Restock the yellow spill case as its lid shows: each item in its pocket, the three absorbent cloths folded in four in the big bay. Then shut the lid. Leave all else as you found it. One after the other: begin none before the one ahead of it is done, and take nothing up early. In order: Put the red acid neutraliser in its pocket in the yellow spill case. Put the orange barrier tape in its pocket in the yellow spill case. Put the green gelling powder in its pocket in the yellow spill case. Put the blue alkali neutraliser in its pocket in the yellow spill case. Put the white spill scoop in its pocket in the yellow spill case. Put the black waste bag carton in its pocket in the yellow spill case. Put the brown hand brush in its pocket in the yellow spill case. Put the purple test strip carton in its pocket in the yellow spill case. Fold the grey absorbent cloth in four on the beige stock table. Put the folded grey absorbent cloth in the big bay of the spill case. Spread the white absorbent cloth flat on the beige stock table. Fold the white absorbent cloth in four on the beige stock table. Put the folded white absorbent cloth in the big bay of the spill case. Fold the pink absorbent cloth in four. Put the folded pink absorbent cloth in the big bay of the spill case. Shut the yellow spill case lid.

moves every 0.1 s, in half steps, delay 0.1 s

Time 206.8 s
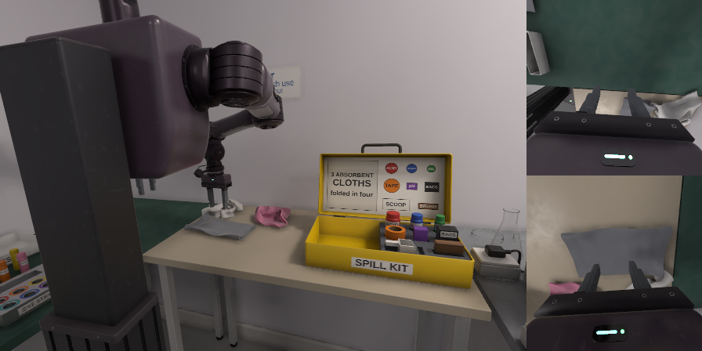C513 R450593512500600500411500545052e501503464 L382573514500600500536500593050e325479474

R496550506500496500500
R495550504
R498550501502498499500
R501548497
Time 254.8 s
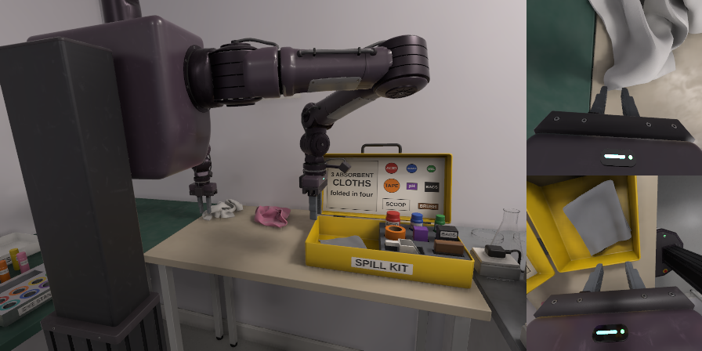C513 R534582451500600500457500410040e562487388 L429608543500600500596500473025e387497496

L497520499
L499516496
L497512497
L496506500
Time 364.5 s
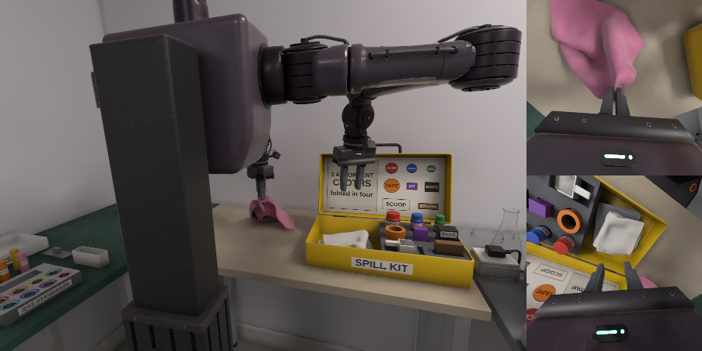C513 R559563455496599516403499478036e593487379 L492582505500600500558500419004e423485500

R448492505511472506500 L468448485498520501500e474460500
R449494507511472506500 L469448487500518500500e474446495
R448496505511472506500 L467450487500518500500e474450493
R450494505511472506500 L465452488500518500500e467460494
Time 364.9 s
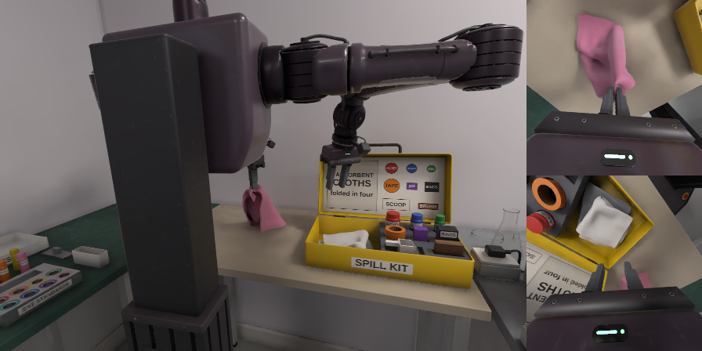C513 R548562457487597522410498457036e593487378 L485570502500600500546500411004e417473500

R448494505511472506500 L461454489498520501500
R447494506511472506500 L460456490498524501500
R448496505511472506500 L458458491500524500500
R449496507511472506500 L457458494500524500500e459462484
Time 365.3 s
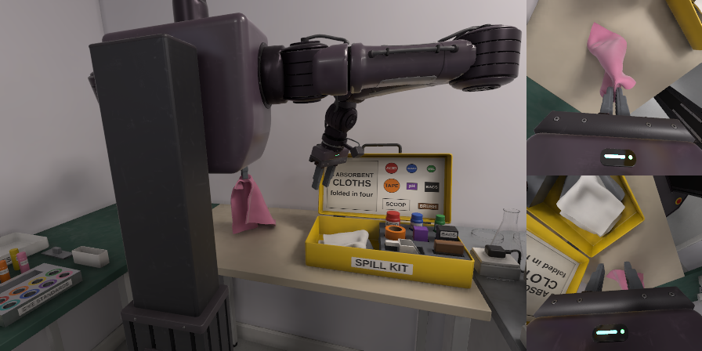C513 R537561458477594526422498438036e593486379 L477560500500600499531499405004e408465498

R445498509510472509500 L455458494500524500500e461450477
R442502512511474511500 L454458492500524500500e459460478
R436506519511476513500 L456460492500524500500
R432510523510476515500 L455460494500524500500
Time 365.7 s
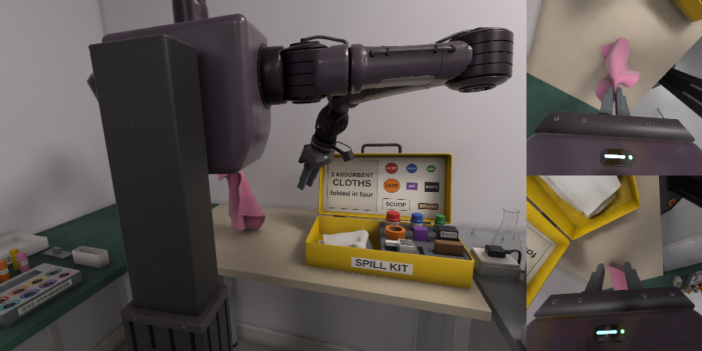C513 R525561461465590527437499423036e594486384 L468551499500600500513500401004e398456493

R430514524509476518500 L455460494498524501500
R430514524509476518500e503500561 L455460494498524501500e458470471
R432514525509476518500e501500566 L455460494500524500500e462462464
R434514524509478518500 L456460492500522500500e461472466
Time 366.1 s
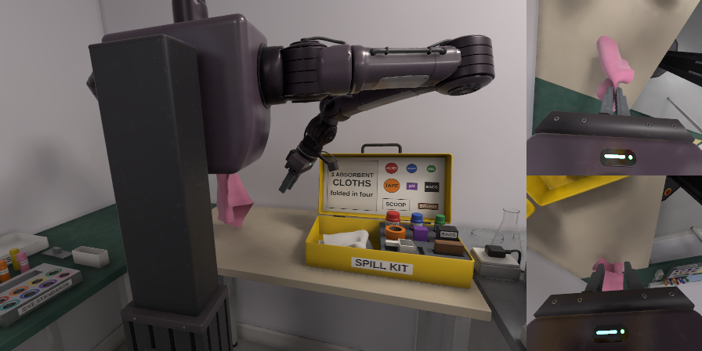C513 R510564466449582525453498412036e595487396 L458542498500600499495499400004e387451488

R437514521508480516500 L458462491500520500500
R445512520508482514500 L463466493500520500500
R455508516507484512500 L471474497500516500500e479490478
R468506511506488509500 L479482495498512501500e488486481
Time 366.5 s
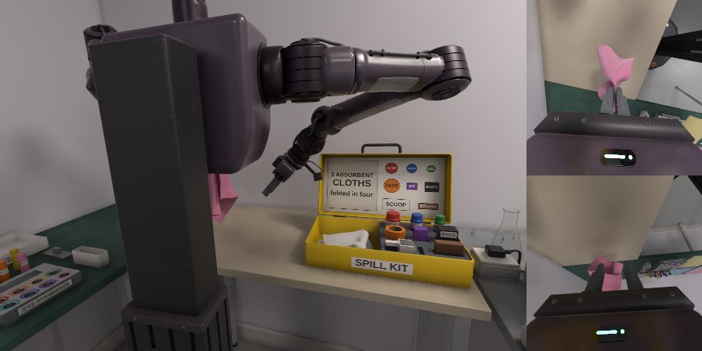C513 R496567471436574521468499405036e594489410 L449534496501600500479500402004e378446480

R484502504 L490490496
R496500500
hold
L499498498
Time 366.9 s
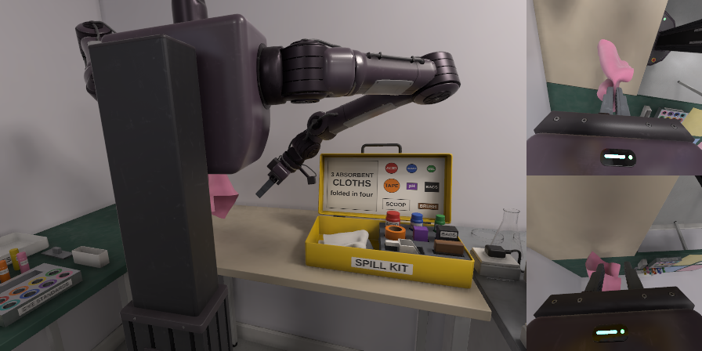C513 R492568473432571519473500404036e593490414 L446532496500600499474499404004e376445478

L499498498502502499500
hold
hold
R501500497 L499498496500500500500
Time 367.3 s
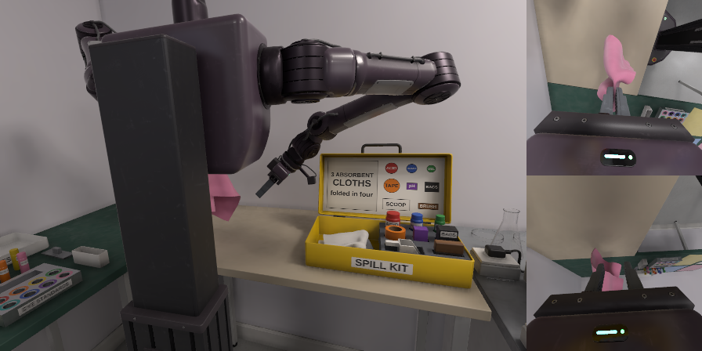C513 R492568473432571519473500404036e593490414 L446532496500600499473500404004e376445477

hold
hold
hold
hold
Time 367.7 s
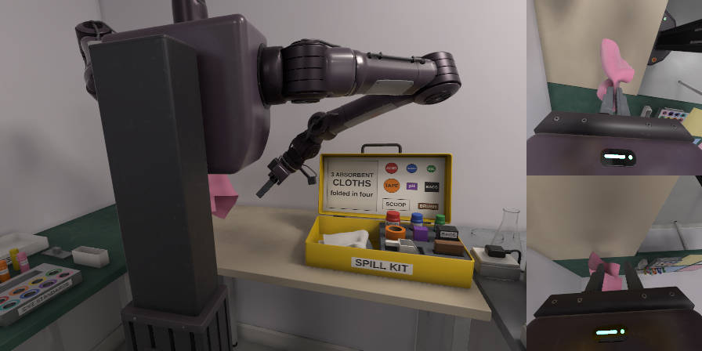C513 R492569473432571519473500404036e593490414 L446531496500600499473499404004e376445477

hold
hold
hold
hold
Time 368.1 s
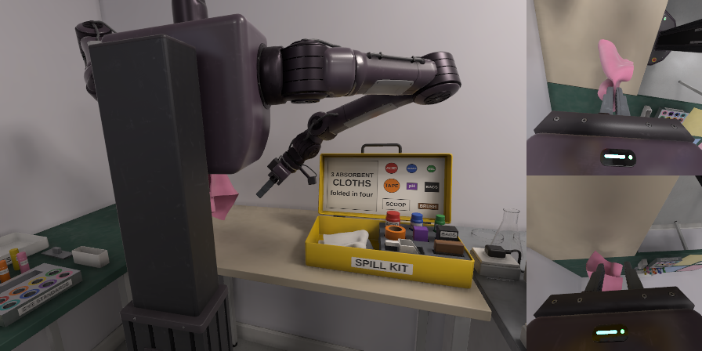C513 R492569473432571519473500404036e593490414 L446531496500600499473499404004e376445477

hold
hold
hold
hold
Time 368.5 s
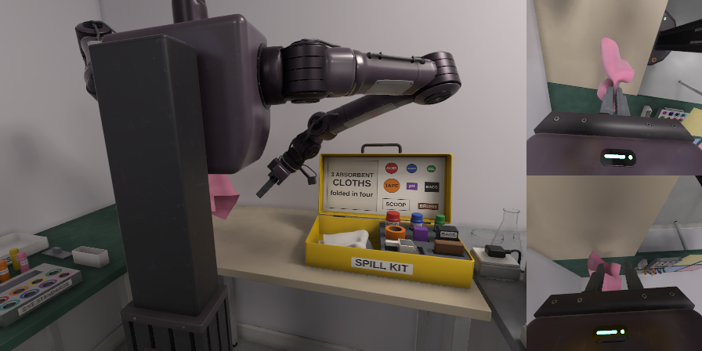C513 R492569473432571519473500404036e593490414 L446531496500600499473499404004e376445477

hold
hold
hold
hold
